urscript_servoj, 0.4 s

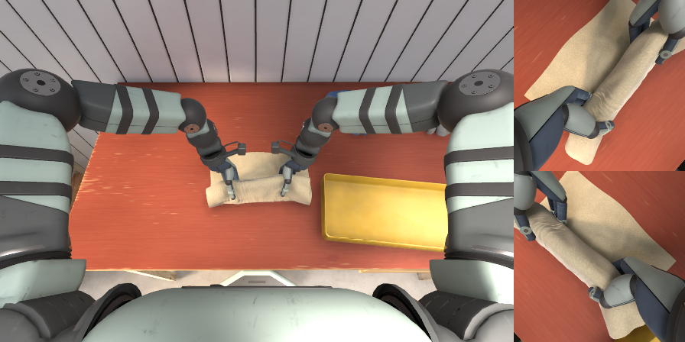R joints 99 22 51 95 44 -23 -12, 386 -70 884, -77 21 -60, 63 14 -77, 11, tips 13 33 102, 17 55 104, 4 58 104, -10 54 103. L joints 99 21 51 96 43 -22 -12, 382 64 883, -78 -20 -60, -63 14 77, 19, tips 13 -24 105, 18 -58 105, 4 -54 105, -10 -59 102. Torso joints 801. Base. Head 0 62. Camera 121 0 1515, 47 0 -88, 0 -100 0
servoj([1.7323, 0.3800, 0.8911, 1.6662, 0.7598, -0.3970, -0.2122]) # right
rq_move(220) # right
set_thumb([0.013, 0.033, 0.102]) # right
set_index([0.017, 0.055, 0.104]) # right
set_middle([0.004, 0.058, 0.104]) # right
set_ring([-0.010, 0.054, 0.103]) # right
servoj([1.7276, 0.3624, 0.8948, 1.6677, 0.7558, -0.3921, -0.2042]) # left
rq_move(195) # left
set_thumb([0.013, -0.024, 0.105]) # left
set_index([0.018, -0.058, 0.105]) # left
set_middle([0.004, -0.054, 0.105]) # left
set_ring([-0.010, -0.059, 0.102]) # left
set_torso([0.801])
set_base([0.000, 0.000, 0.0000])
set_head([0.0013, 1.0822])

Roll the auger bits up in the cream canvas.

servoj([1.6946, 0.3037, 0.8657, 1.4750, 0.8006, -0.6615, -0.2635]) # right
rq_move(255) # right
set_thumb([0.014, 0.041, 0.099]) # right
set_index([0.018, 0.046, 0.102]) # right
set_ring([-0.010, 0.054, 0.102]) # right
servoj([1.6943, 0.2846, 0.8697, 1.4797, 0.7993, -0.6521, -0.2503]) # left
rq_move(201) # left
set_thumb([0.013, -0.025, 0.105]) # left
set_middle([0.004, -0.053, 0.105]) # left
set_ring([-0.011, -0.060, 0.102]) # left
set_base([0.000, 0.000, -0.0001])
set_head([0.0036, 1.0801])
